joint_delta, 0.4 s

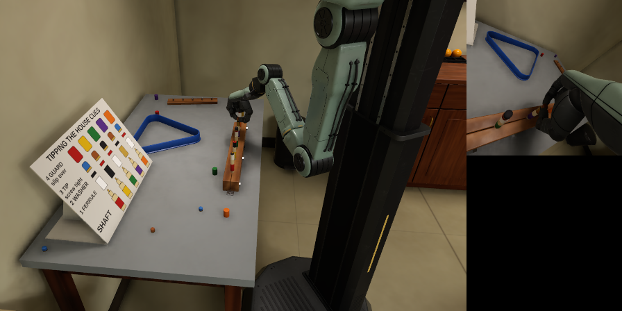R joints 89 -1 126 12 -88 -16, 147 -448 121, 1 -4 -100, 35 -94 4, 2, tips 22 40 128, 25 69 130, 8 54 76, -14 52 67. Torso joints 693. Base. Camera 641 673 767, -32 -77 -55, -92 38 1

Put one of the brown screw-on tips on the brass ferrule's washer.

R500499498500502499504t500496500i500504500m500500500r500500500 B500500500
